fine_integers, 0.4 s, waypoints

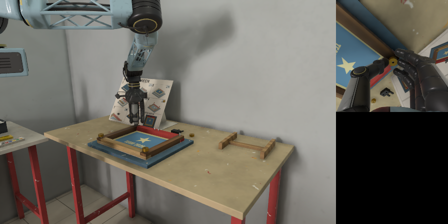R 646 231 70, 1 1 -100, 49 87 1, 21, tips 0 -20 175, 30 16 176, 0 25 179, -30 15 176. Camera 168 -948 433, 48 84 -25, 86 -50 -2
64617,23109,6987,7912,30325,202,2134,0,-2011,17543,3034,1556,17594,0,2453,17879,-3034,1484,17602

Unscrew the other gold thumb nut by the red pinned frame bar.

64549,23231,7001,16753,26313,250,2721,0,-2430,17562,3034,1970,17595,0,2861,17871,-3034,1898,17602
